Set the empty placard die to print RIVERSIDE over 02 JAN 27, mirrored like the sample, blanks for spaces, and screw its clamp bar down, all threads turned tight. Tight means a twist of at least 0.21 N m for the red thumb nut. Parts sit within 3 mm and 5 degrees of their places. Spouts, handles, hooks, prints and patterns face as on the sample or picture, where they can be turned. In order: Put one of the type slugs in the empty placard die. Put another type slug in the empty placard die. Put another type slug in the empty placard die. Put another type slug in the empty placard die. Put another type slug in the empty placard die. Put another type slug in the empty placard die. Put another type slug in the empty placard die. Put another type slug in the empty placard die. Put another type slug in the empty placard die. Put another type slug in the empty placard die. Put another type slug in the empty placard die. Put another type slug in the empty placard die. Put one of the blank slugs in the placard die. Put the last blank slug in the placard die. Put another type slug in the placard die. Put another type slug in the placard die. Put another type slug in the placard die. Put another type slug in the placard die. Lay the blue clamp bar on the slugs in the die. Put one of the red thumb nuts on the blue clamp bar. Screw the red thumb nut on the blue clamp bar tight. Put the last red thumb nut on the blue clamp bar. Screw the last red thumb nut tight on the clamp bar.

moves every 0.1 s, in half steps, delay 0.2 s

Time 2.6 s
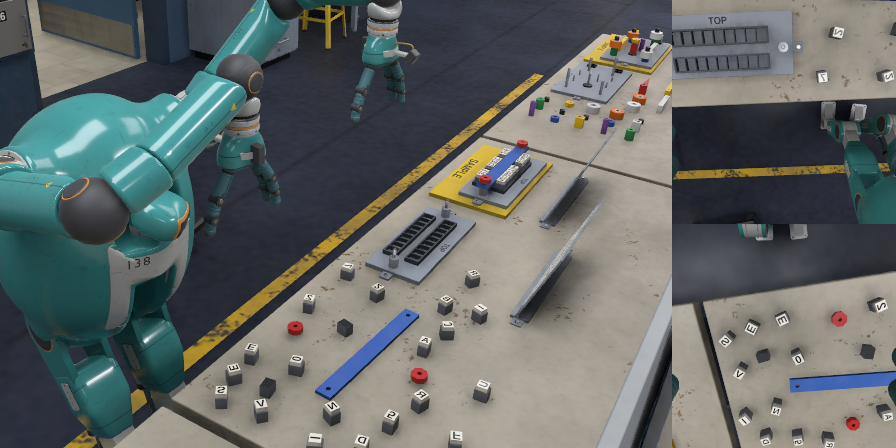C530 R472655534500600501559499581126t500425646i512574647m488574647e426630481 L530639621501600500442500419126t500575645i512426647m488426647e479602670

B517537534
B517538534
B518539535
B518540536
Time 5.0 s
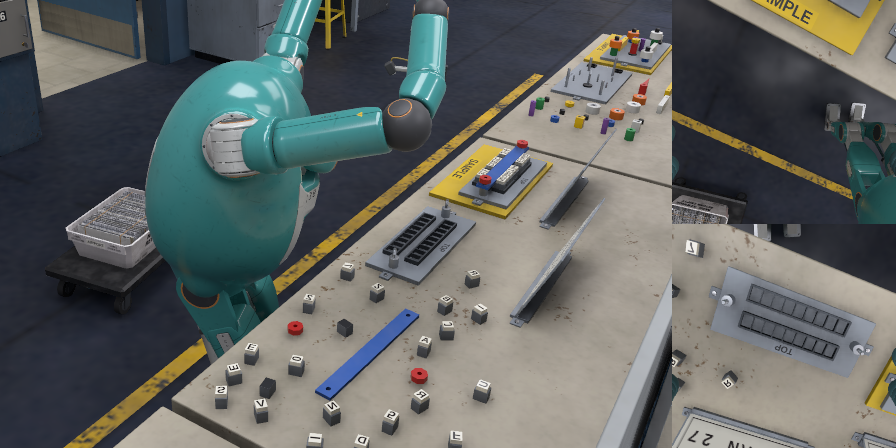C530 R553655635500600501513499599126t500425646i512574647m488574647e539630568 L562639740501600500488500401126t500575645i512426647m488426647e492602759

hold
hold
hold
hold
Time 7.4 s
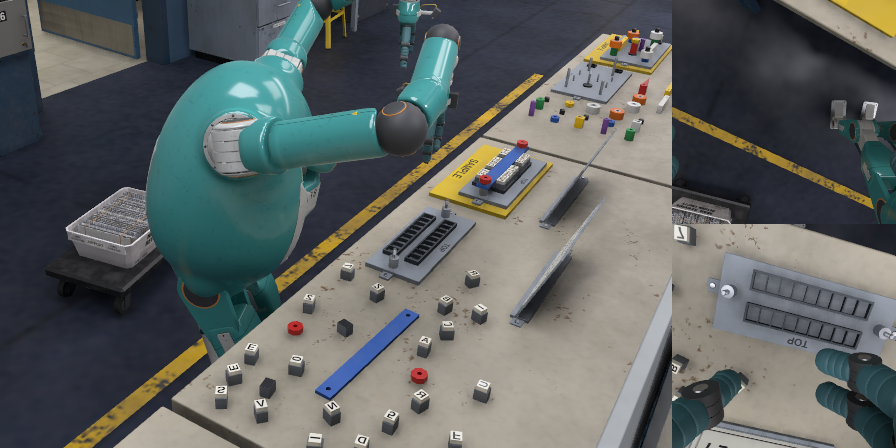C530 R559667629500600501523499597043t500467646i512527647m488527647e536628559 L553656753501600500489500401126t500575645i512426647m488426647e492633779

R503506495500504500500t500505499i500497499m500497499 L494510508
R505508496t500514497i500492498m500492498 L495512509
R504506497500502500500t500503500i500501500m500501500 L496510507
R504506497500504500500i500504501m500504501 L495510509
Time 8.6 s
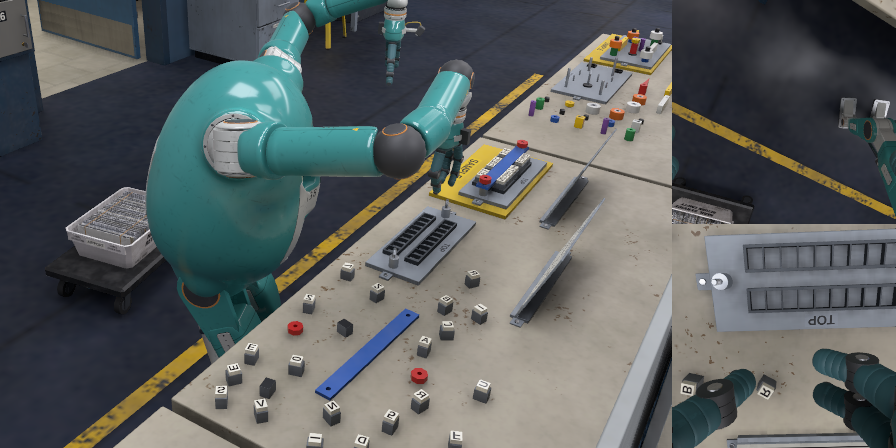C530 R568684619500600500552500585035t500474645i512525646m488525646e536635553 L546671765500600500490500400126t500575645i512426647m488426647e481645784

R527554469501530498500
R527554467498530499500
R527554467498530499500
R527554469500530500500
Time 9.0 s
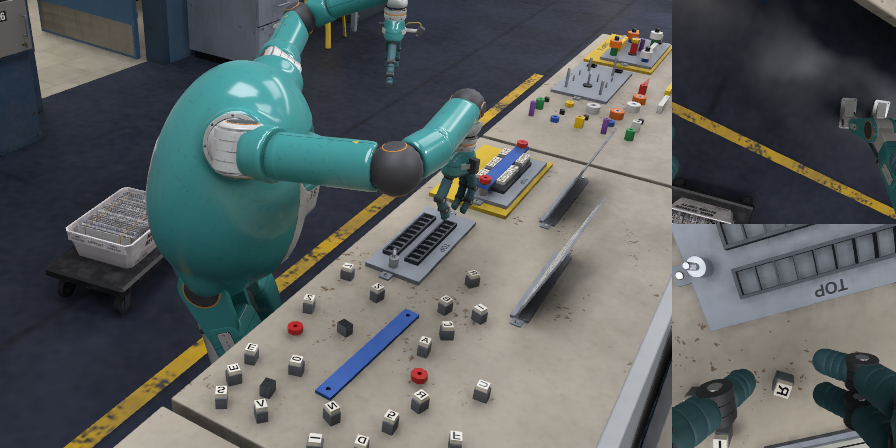C530 R574696612500600500570500571035t500474645i512526646m488526646e535642548 L546672765500600500490500400126t500575645i512426647m488426647e481645784

R527554469500530500500
R527554469500528500500
R527552469501524498500
R527552469500518500500
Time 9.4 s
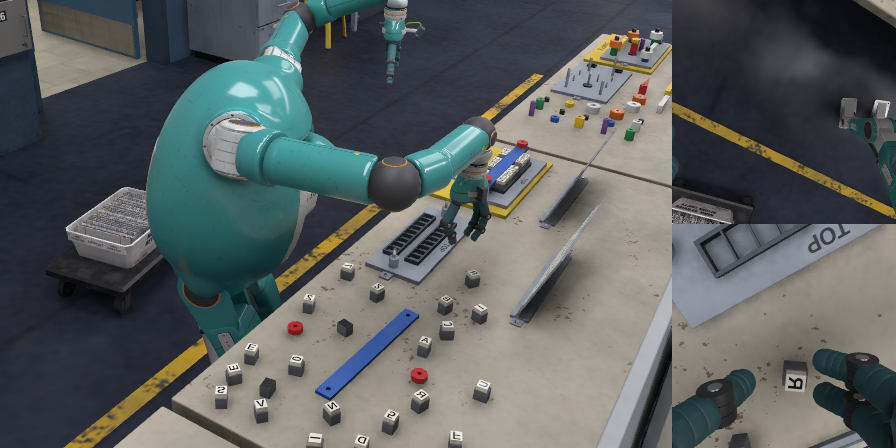C530 R580707605500600500585500553035t500474645i512526646m488526646e534648546 L546672765500600500490500400126t500575645i512426647m488426647e481645784

R524546472498510499500
R517536480498504499500
R510520489
R505508496
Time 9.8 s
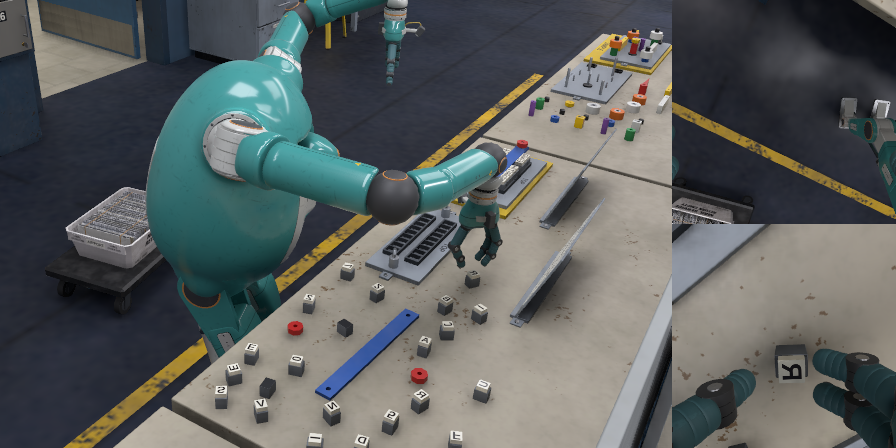C530 R586718599500600500590500543035t500474645i512526646m488526646e534654545 L546672765500600500490500400126t500575645i512426647m488426647e481645784

hold
hold
R499502502
R501512503
R503522504
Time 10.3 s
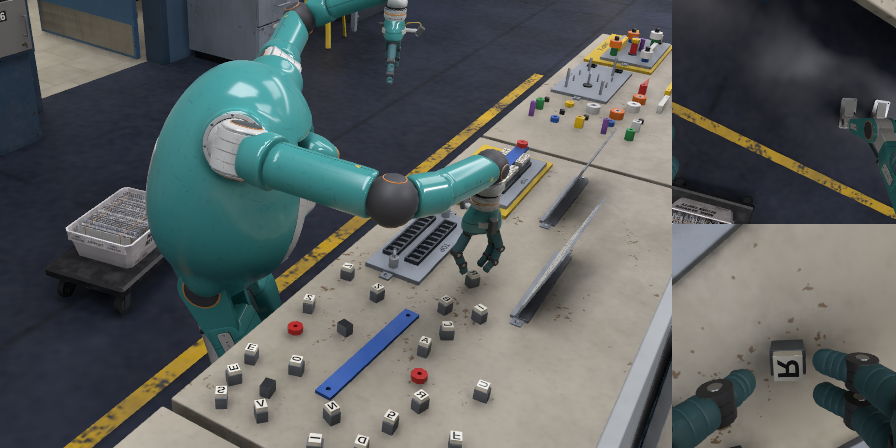C530 R587720598500600500590500543035t500474645i512526646m488526646e534655545 L546672765500600500490500400126t500575645i512426647m488426647e481645784

R504528502
R502528501
R500518500
R500506500501502498500
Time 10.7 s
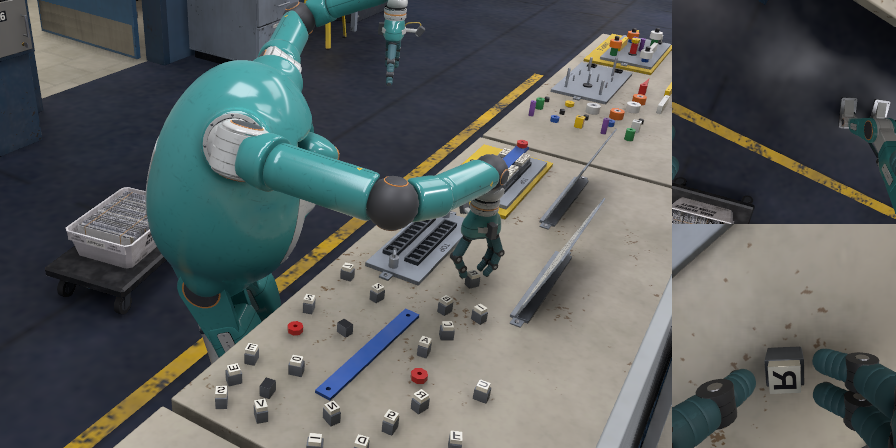C530 R587724598500600500590500543035t500474645i512526646m488526646e534658546 L546672765500600500490500400126t500575645i512426647m488426647e481645784

hold
R500500500500500500500
Rt500503500i500496500m500496500
Rt500504500i500495500m500495500
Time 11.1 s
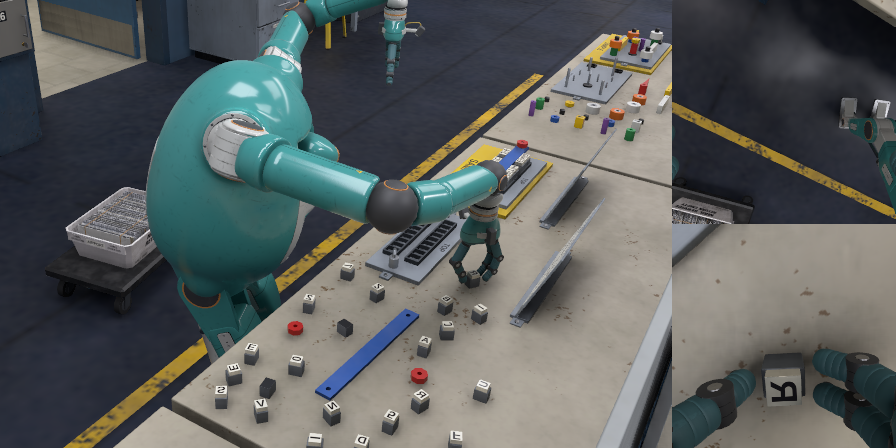C530 R587726598501600500591500542035t500474645i512526646m488526646e534659546 L546672765500600500490500400126t500575645i512426647m488426647e481645784

Rt500504500
Rt500504500i500495500m500495500
Rt500504500i500495500m500495500
Rt500504500i500495500m500495500
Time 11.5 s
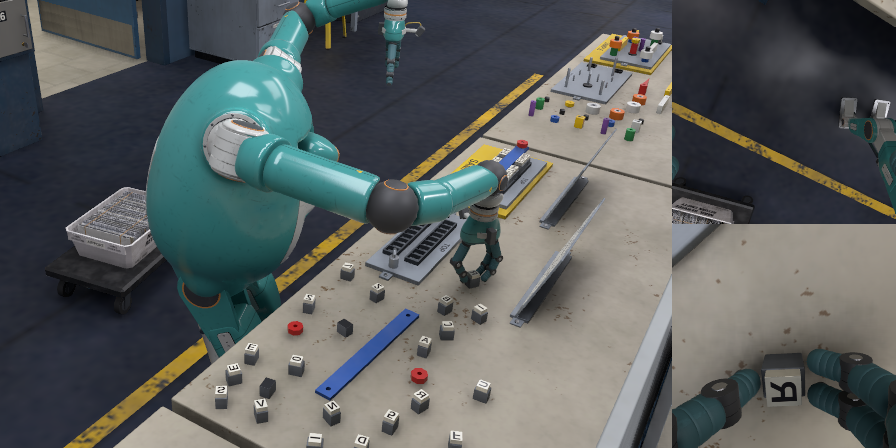C530 R587726598500600500590500543027t500477645i512521646m488521646e534659546 L546672765500600500490500400126t500575645i512426647m488426647e481645784

R500498500t500501500i500499500m500499500
R500482500t500505499i500497499m500497499
R500464500t500509497i500495498m500495498
R494444503500502500500t500509496i500494497m500494497
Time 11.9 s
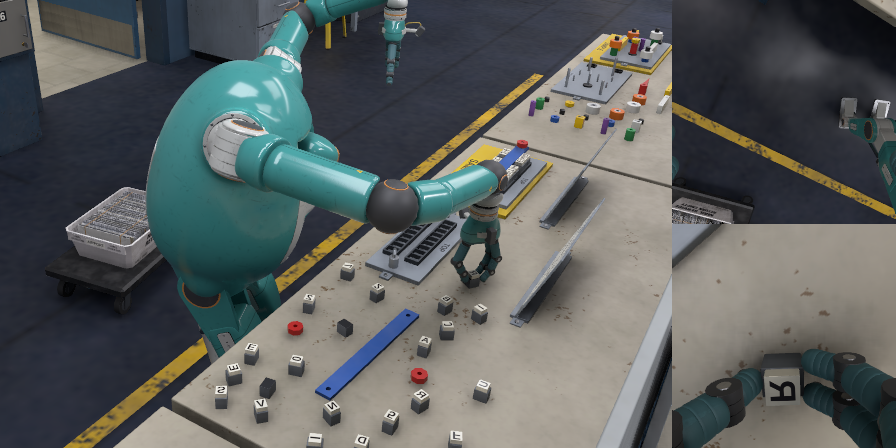C530 R587726598500600500590500543023t500479646i512519647m488519647e534659546 L546672765500600500490500400126t500575645i512426647m488426647e481645784

R484434510500508500500t500510496i500492497m500492497
R467440519500528500500
R450452530500548500500t500509497i500492498m500492498e494468490
R435470538500564500500e496474491
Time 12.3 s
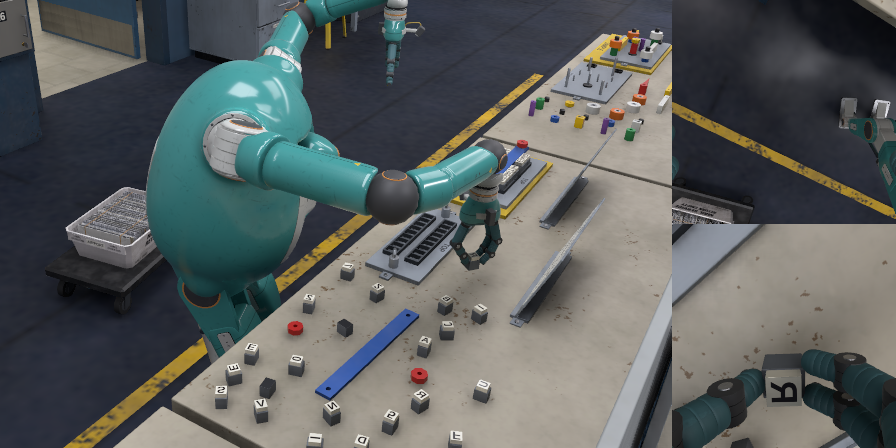C530 R585713600501600500593499538021t500480645i512519646m488519646e534654545 L546672765500600500490500400126t500575645i512426647m488426647e481645784

R426486542501574498500e497486494
R422500545500578500500e498496499
R427506545500574500500e502498505
R435520538500562500500e505506507
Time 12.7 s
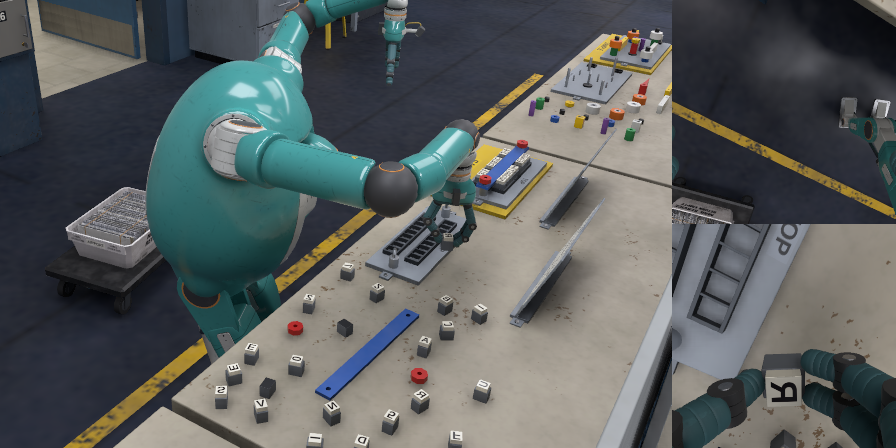C530 R570708608501600500599499490021t500480645i512518646m488518646e533649543 L546672765500600500490500400126t500575645i512426647m488426647e481646784

R447532531500548500500
R467538519502528501500
R486536509502512501500
R497524501
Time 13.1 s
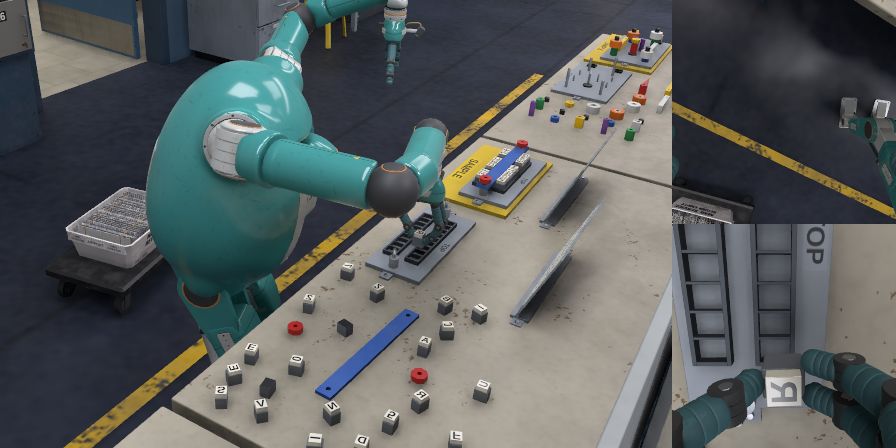C530 R557713616501600499587499451021t500480645i512518646m488518646e534650545 L546672765500600500490500400126t500575645i512426647m488426647e481645784

hold
R500500500
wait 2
R500504500500498500500
R499510497
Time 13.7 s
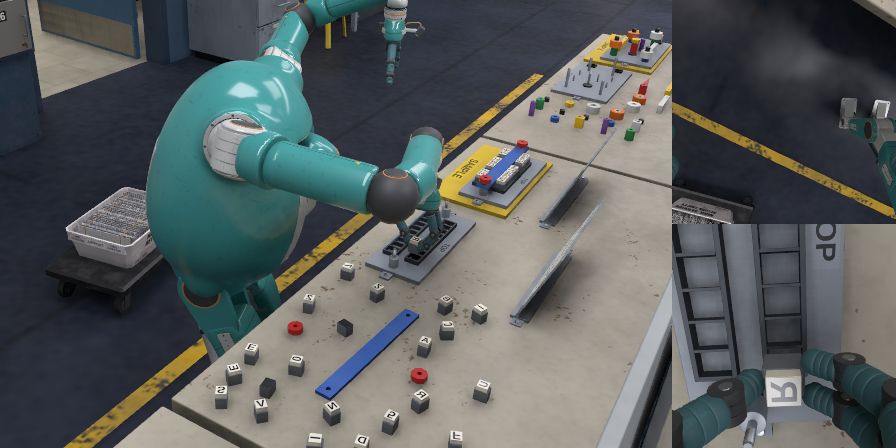C530 R556717616501600500586499448021t500480645i512518646m488518646e534653545 L546672765500600500490500400126t500575645i512426647m488426647e481645784

R499512497500498500500
R499510497
R500508500
R500508500
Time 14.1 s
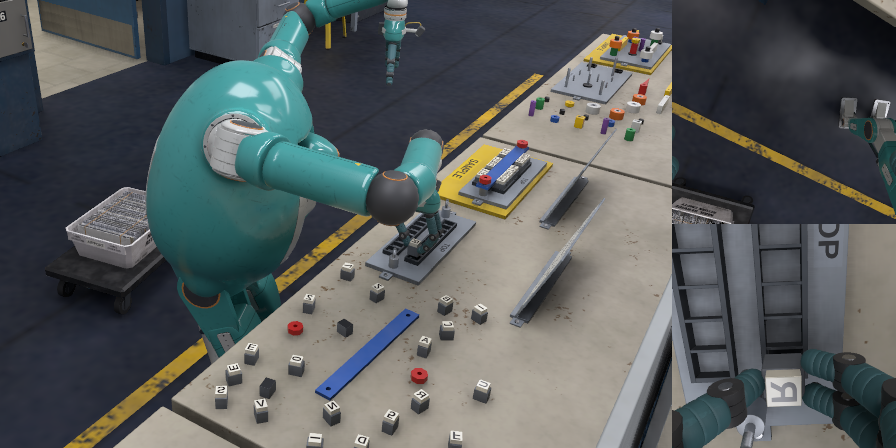C530 R556719616501600500586499449021t500480645i512518646m488518646e534654545 L546672765500600500490500400126t500575645i512426647m488426647e481645784

R500510500
R500510500
R499510502
R499508502
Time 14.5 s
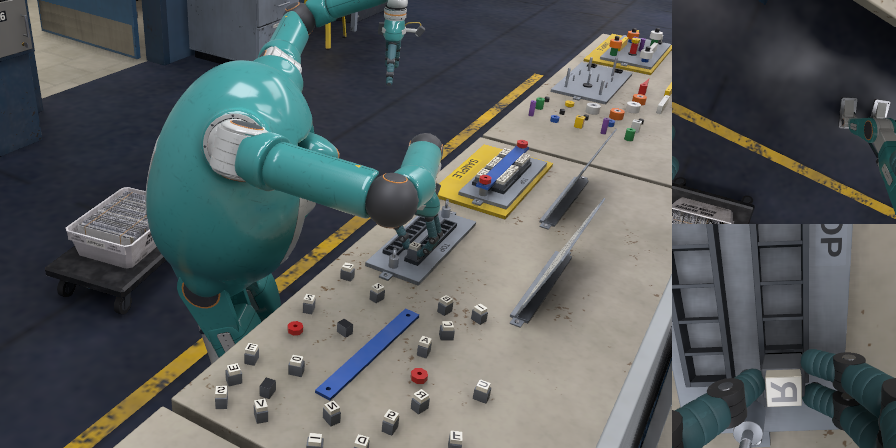C530 R556721616501600500586499450021t500480645i512518646m488519646e534655545 L546672765500600500490500400126t500575645i512426647m488426647e481645784

R500508500
hold
hold
hold
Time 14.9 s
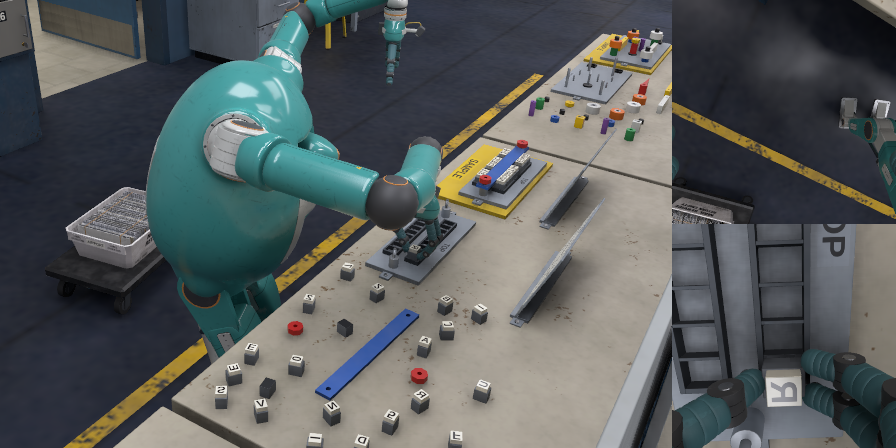C530 R556723616501600500586499450021t500480645i512518647m488519647e534656545 L546672765500600500490500400126t500575645i512426647m488426647e481645784

Rt500505499i500496499m500496499
Rt500501500i500499500m500499500
Rt500499500i500501500m500502500
Rt500497500i500503500m500503500
Rt500496500i500504500m500504500
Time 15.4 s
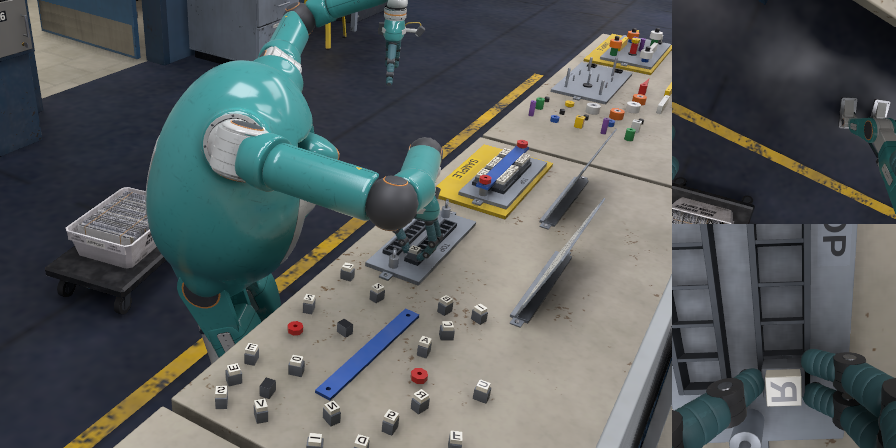C530 R556723616501600500586499450022t500479645i512519647m488519647e534656545 L546672765500600500490500400126t500575645i512426647m488426647e481645784

hold
Ri500503500m500503500
hold
hold
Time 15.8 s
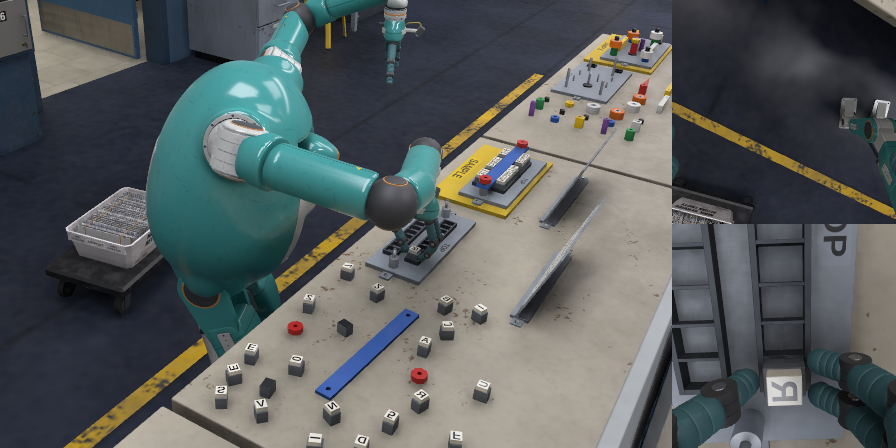C530 R556723616501600500586499450031t500475646i512523647m488523647e534656545 L546672765500600500490500400126t500575645i512426647m488426647e481645784

Rt500499500
R500490500
R500472500
R506456489t500499500i500501500m500501500
R518448471
R533456445500506500500
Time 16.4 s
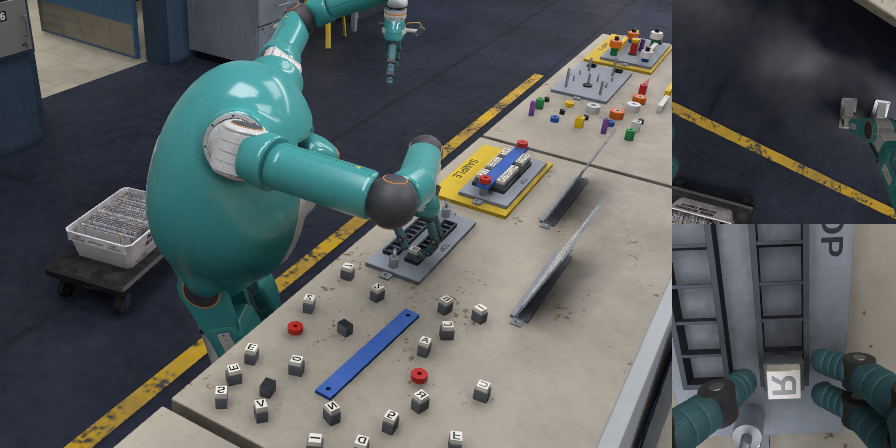C530 R556720616501600500586499450033t500474646i512524647m488525647e534655545 L546672765500600500490500400126t500575645i512426647m488426647e481645784

R549472420500516500500
R557488404500522500500
R561496397500524500500e467488460
R561500397499524502500
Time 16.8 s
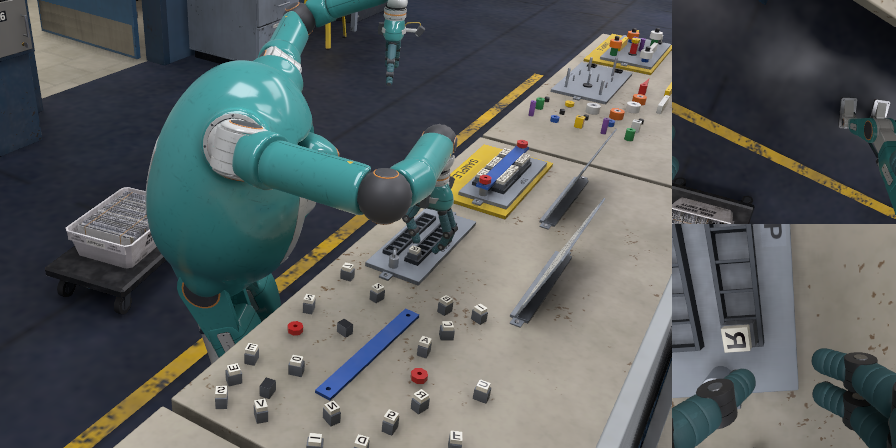C530 R563711605501600500584499445035t500474646i512525647m488525647e529650538 L546672765500600500490500400126t500575645i512426647m488426647e481645784

R563500397500524500500
R558510402500524500500
R555518409498522499500
R541528431498514499500
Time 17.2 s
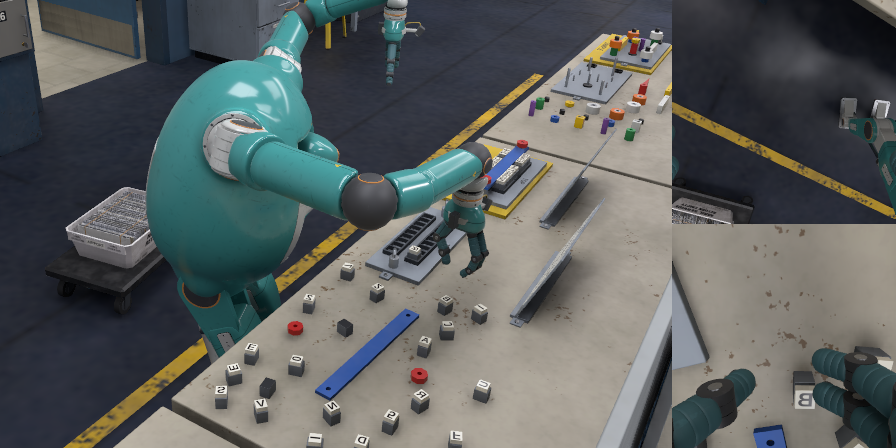C530 R576711582500600500572500431035t500474646i512525647m488525647e523649530 L546672765500600500490500400126t500575645i512426647m488426647e481645784

R525534461498506499500
R511530483
R503516495
hold
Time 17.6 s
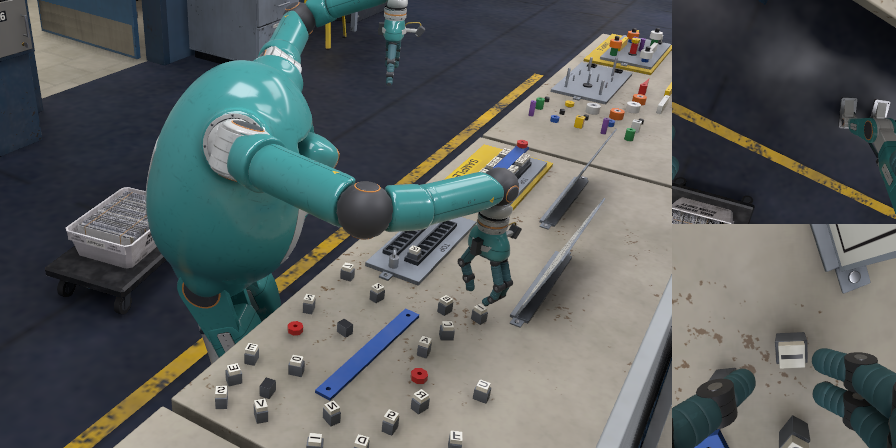C530 R586716567500600500564500423035t500474646i512525647m488525647e522652529 L546672765500600500490500400126t500575645i512426647m488426647e481645784

R499500502500502500500
hold
R500500500500500500500 L500500500
R502508501
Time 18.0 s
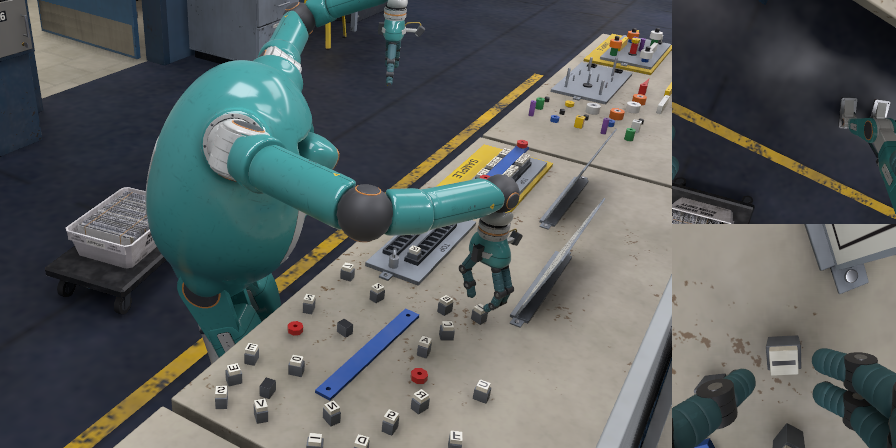C530 R586718567500600500564500423035t500474646i512525647m488525647e522653529 L546672765500600500490500400126t500575645i512426647m488426647e481645784

R504522502
R502534501
R502536501
R501526503
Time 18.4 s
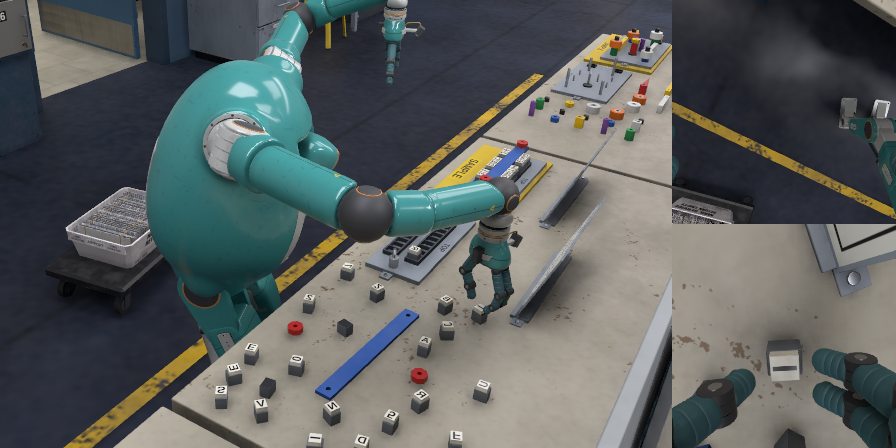C530 R586720567500600500564500423035t500474646i512525647m488525647e522654529 L546672765500600500490500400126t500575645i512426647m488426647e481645784

R499512502
hold
hold
R501500498t500504500i500495500m500495500
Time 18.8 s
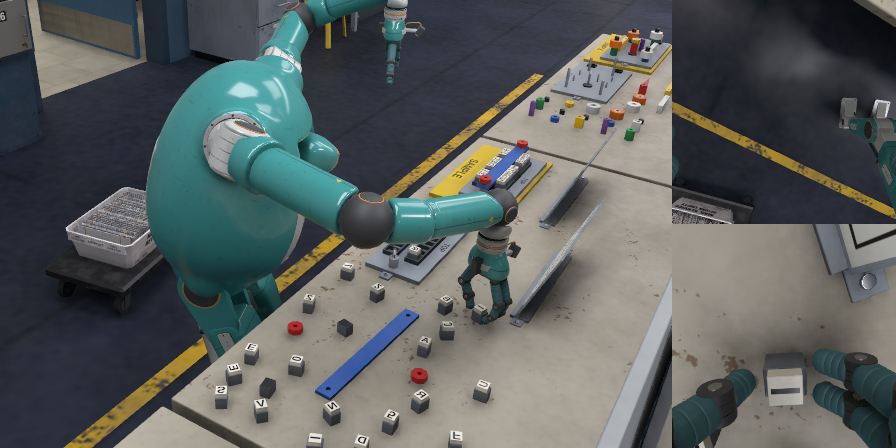C530 R586726567500600500564500423035t500474646i512525647m488525647e523657530 L546672765500600500490500400126t500575645i512426647m488426647e481645784

Rt500505500i500494500m500494500
R501500498t500505500i500494500m500494500
Rt500505500i500494500m500494500
Rt500505500i500494500m500494500
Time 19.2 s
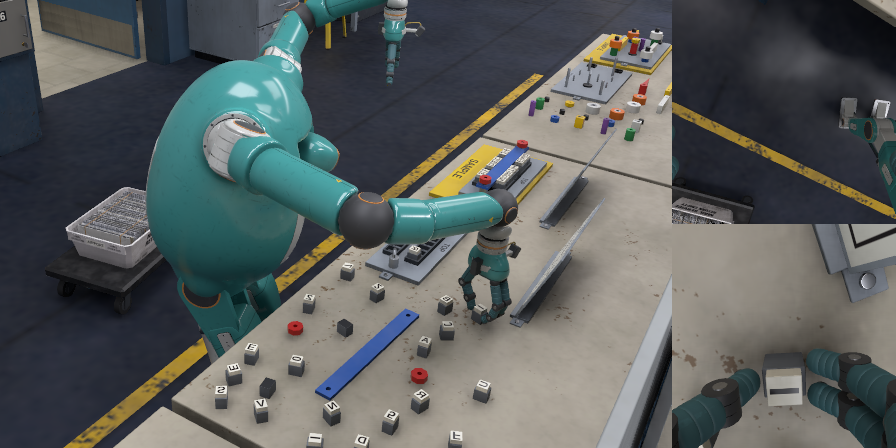C530 R587726567500600500564500423027t500477646i512521647m488521647e522657530 L546672765500600500490500400126t500575645i512426647m488426647e481645784

R500498500t500502499i500498499m500498499
R500482500t500505498i500496498m500496498e501484498
R499464502t500509496i500494497m500494497
R495446513t500510496i500493497m500493497
R487436529500498500500t500510497i500493498
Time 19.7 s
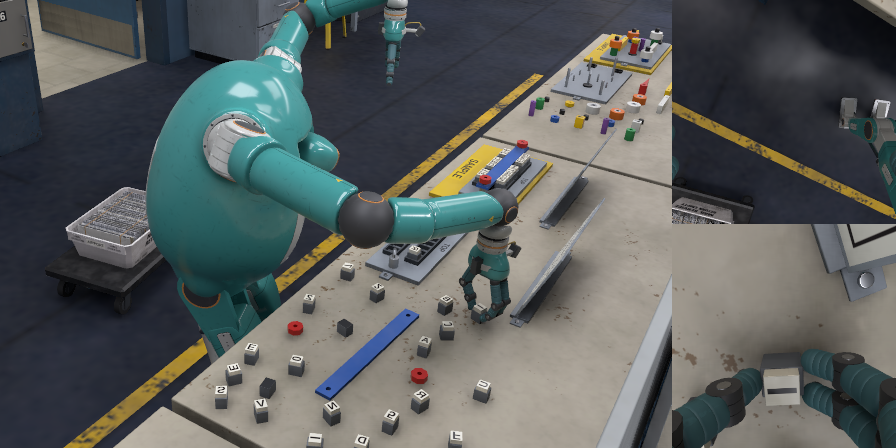C530 R587725567500600500564500423023t500479646i512518647m488519647e523656529 L546672765500600500490500400126t500575645i512426647m488426647e481645784

R472446558500492500500m500493498
R458466584500486500500
R451484598500482500500i500492498
R449494602500480500500e522492527
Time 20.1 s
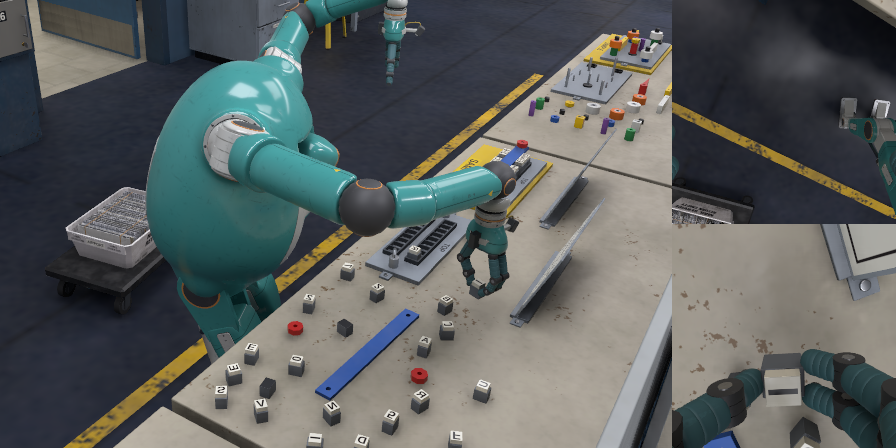C530 R583713574501600500566500424021t500480645i512518647m488518646e523650530 L546672765500600500490500400126t500575645i512426647m488426647e481646784

R448500604500478500500e527494535
R447500605501476498500
R448504604500478500500
R450504600500480500500
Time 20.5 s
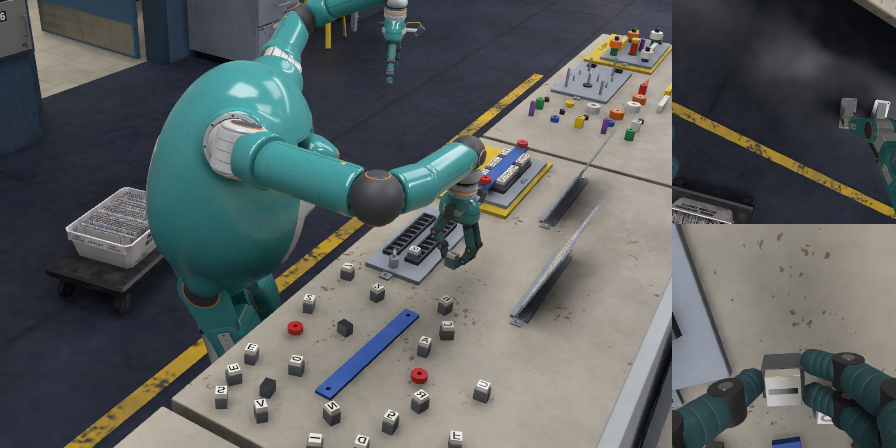C530 R572711595501600499576499435021t500480645i512518647m488518647e527649535 L546672765500600500490500400126t500575645i512426647m488426647e481645784

R458514584502486501500
R467524562503492499500
R482532534
R494534511500498500500
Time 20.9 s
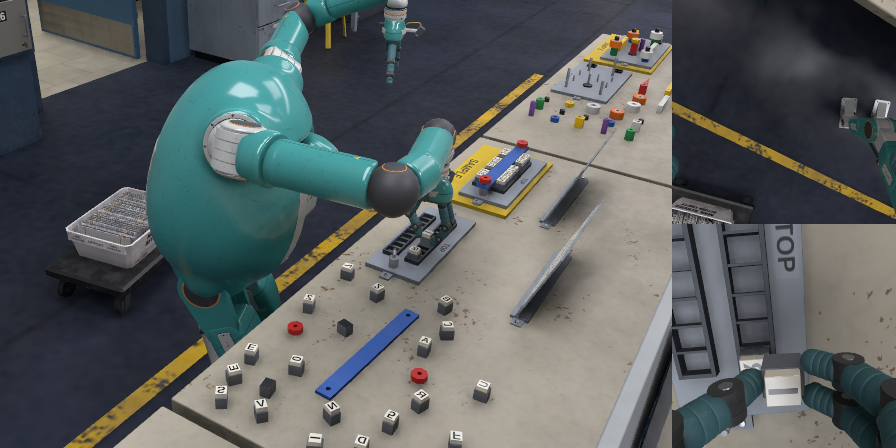C530 R561712616502600499585498447021t500480645i512518647m488518647e535651546 L546672765500600500490500400126t500575645i512426647m488426647e481645784

R500522500
R500508500
hold
hold
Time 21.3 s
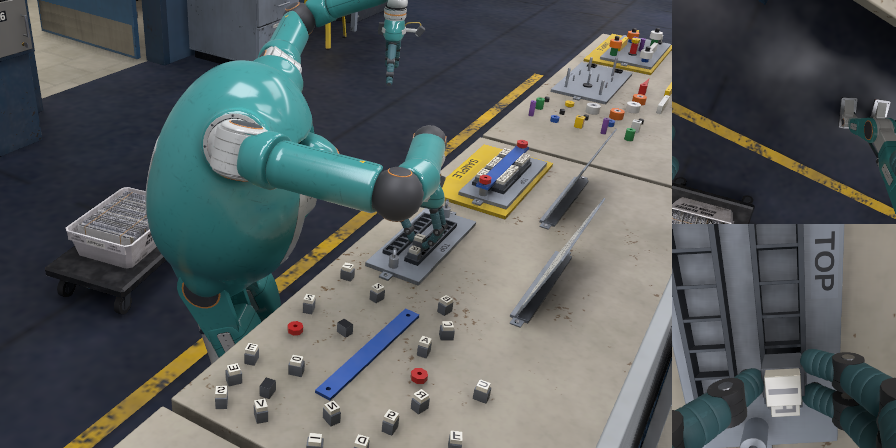C530 R559719621502600500586498448021t500480645i512518647m488518647e536655549 L546672765500600500490500400126t500575645i512426647m488426647e481645784

hold
R501504498502500501500
R501508498
R501508498
R500508500
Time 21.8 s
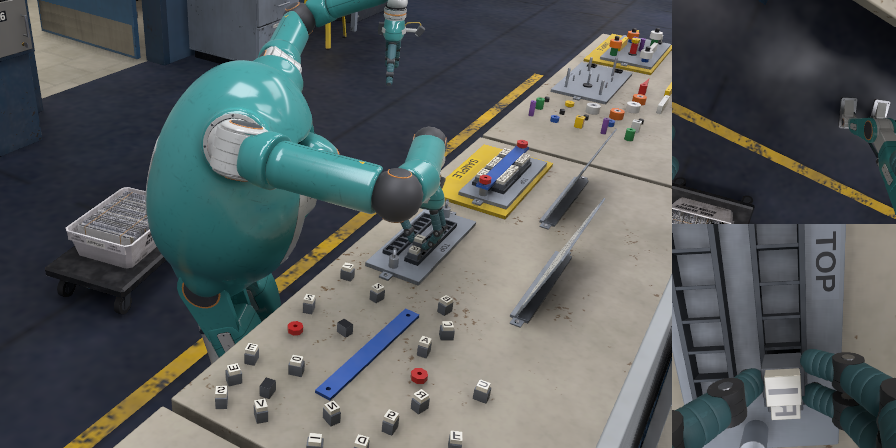C530 R559719621502600500586499448021t500480645i512518647m488518647e536655549 L546672765500600500490500400126t500575645i512426647m488426647e481645784

R500510500
R500512500
R500510500e502498501
R500508500
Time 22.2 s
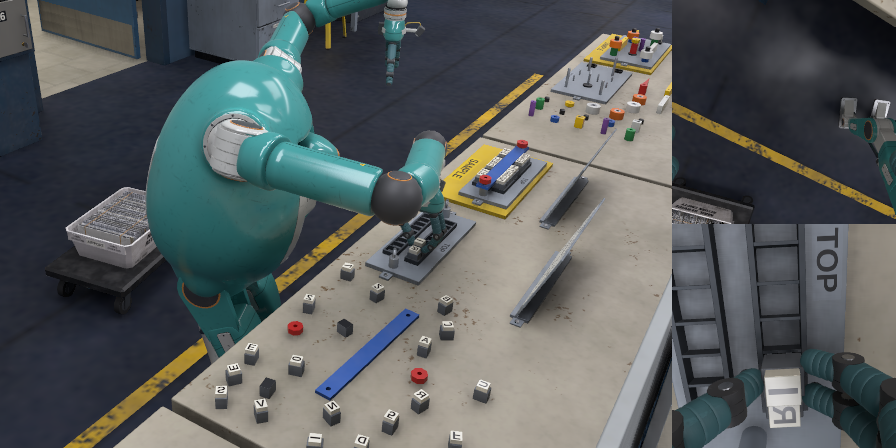C530 R559721620502600500586499448021t500480645i512518647m488518647e536656549 L546672765500600500490500400126t500575645i512426647m488426647e481645784

R500506500
R500506500
hold
hold
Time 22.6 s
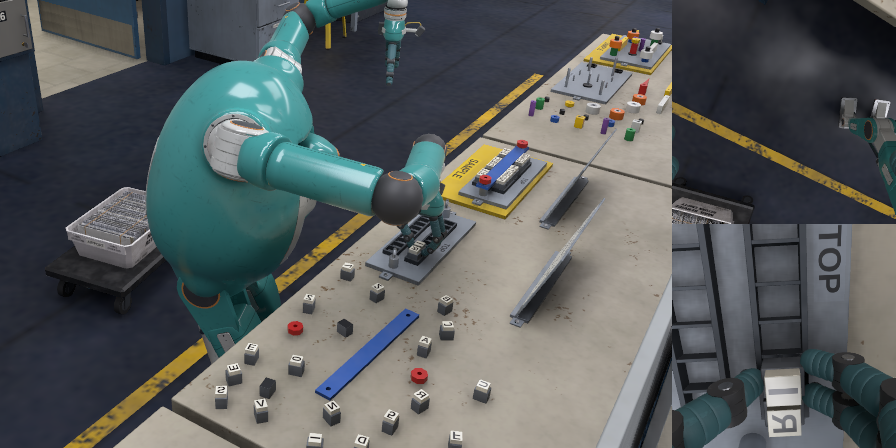C530 R559723620502600500586499448021t500480645i512518647m488518647e536656549 L546672765500600500490500400126t500575645i512426647m488426647e481646784

hold
Rt500505499i500496499m500496499
Rt500500499i500499500m500499500
Rt500499500i500502500m500502500
Rt500497500i500503500m500503500
Rt500497500i500504500m500504500
Rt500496500i500504500m500504500
Rt500498500i500504500
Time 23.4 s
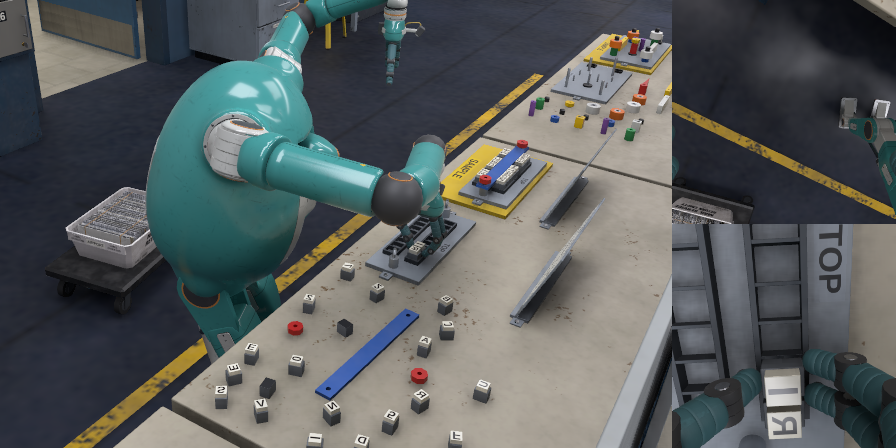C530 R559723620502600500586499448025t500478646i512520647m488520647e536657549 L546672765500600500490500400126t500575645i512426647m488426647e481646784

hold
hold
hold
Ri500500499
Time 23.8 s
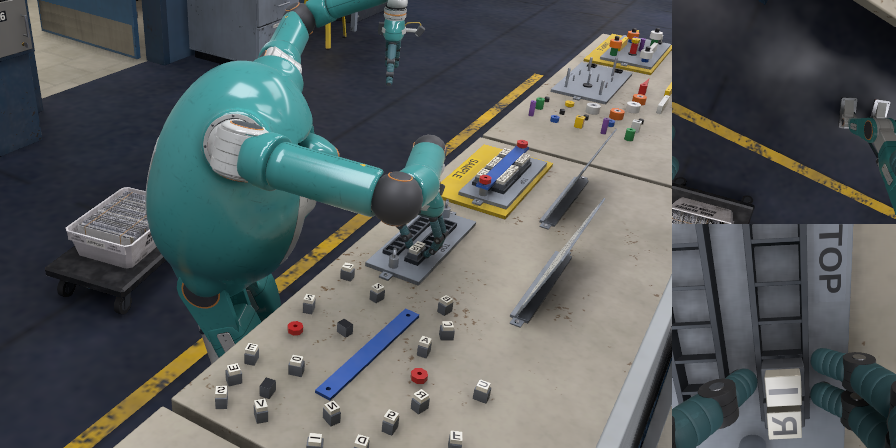C530 R559723620502600500586499448033t500475646i512525647m488524647e536657549 L546672765500600500490500400126t500575645i512426647m488426647e481646784

hold
R500488500t500499500i500501500m500501500
R500468500i500501500
R490452484500498500500t500499500m500501500
R475444457500496500500
R458452430500488500500
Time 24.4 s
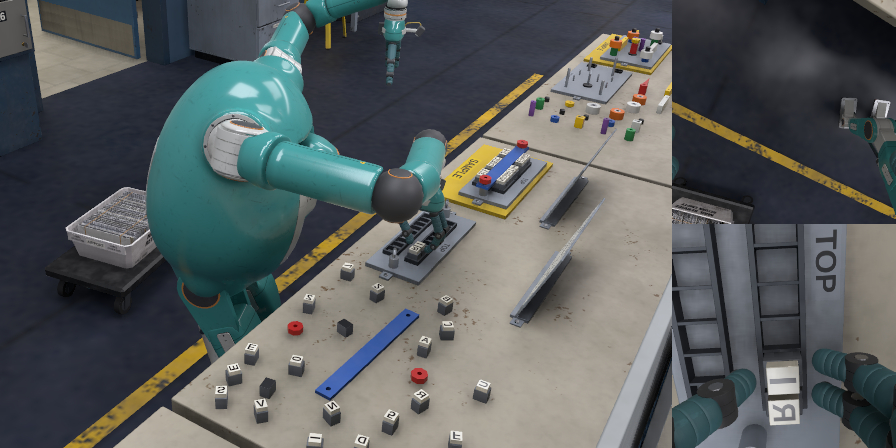C530 R559719620502600500586499448034t500474646i512525647m488525647e536655549 L546672765500600500490500400126t500575645i512426647m488426647e481646784

R444472405499474502500
R435492391499458502500
R433498390499444502500
R433500390499434502500
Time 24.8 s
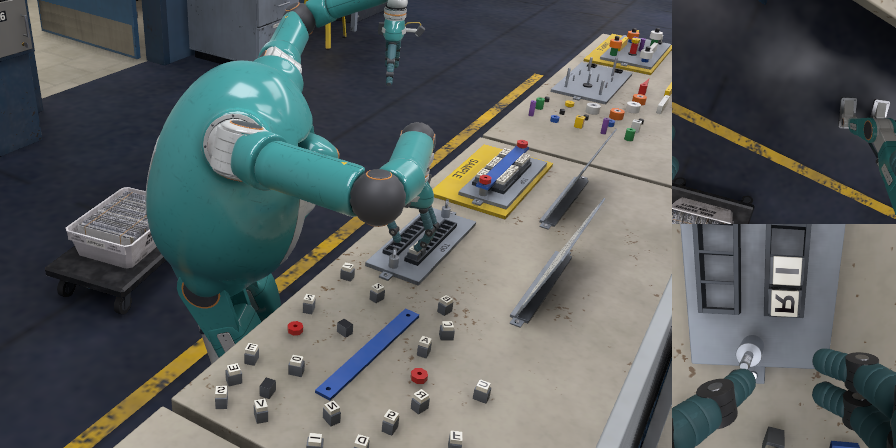C530 R549711603502600500592499461035t500474646i512526647m488525647e527649535 L546672765500600500490500400126t500575645i512426647m488426647e481646784

R433500390501428503500e375468421
R432500389499426502500
R432498388499424502500
R432500388498426504500
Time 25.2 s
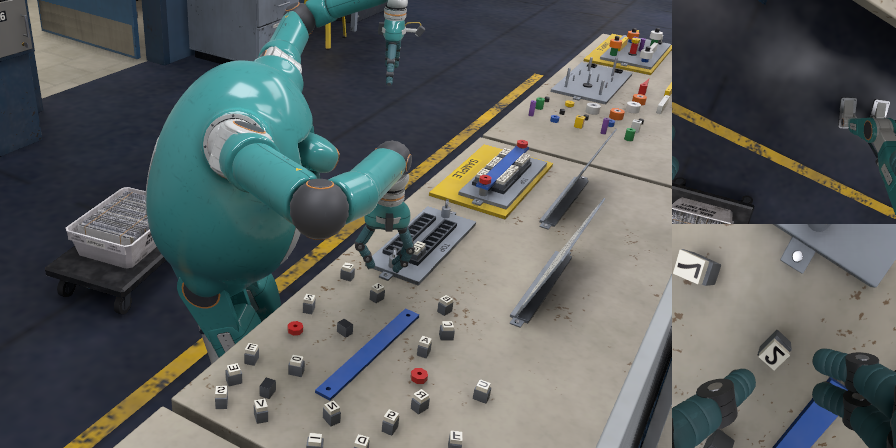C530 R535711579501600501599499510035t500474646i512526647m488525647e503644515 L546672765500600500490500400126t500575645i512426647m488426647e481646784

R435500391499428502500
R437500397499428502500
R439498398499430502500
R440498399499430502500
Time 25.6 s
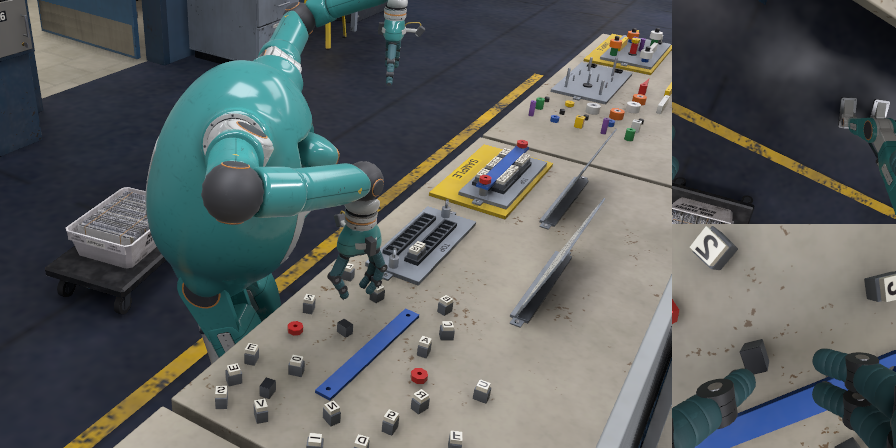C530 R520711555500600501580499560035t500474646i512526647m488525647e470634507 L546672765500600500490500400126t500575645i512426647m488426647e481645784

R439498398500430500500e394458539
R438500399500432500500e406468541
R439500400500432500500e423474539
R439500400499430502500e438480537
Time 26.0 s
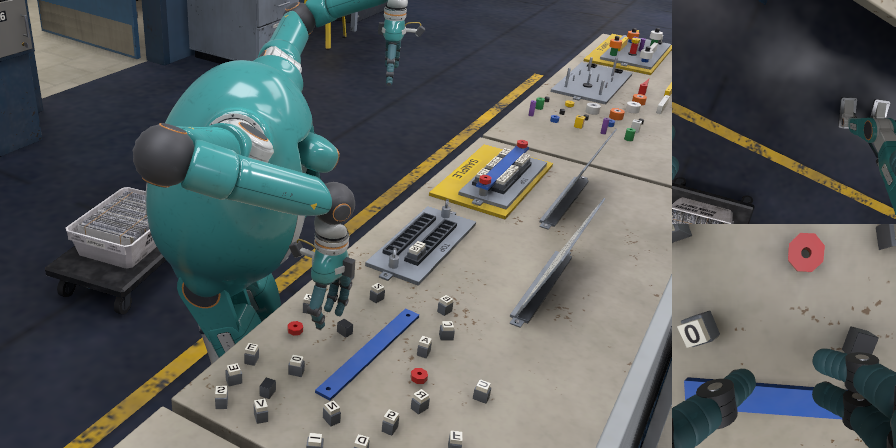C530 R507711533500600501540499592035t500474646i512526647m488525647e444623513 L546672765500600500490500400126t500575645i512426647m488426647e481645784

R437500397499432502500e447488533
R434500393499436502500e457494527
R436506394498448499500e468498517
R439520400500462500500e484506505
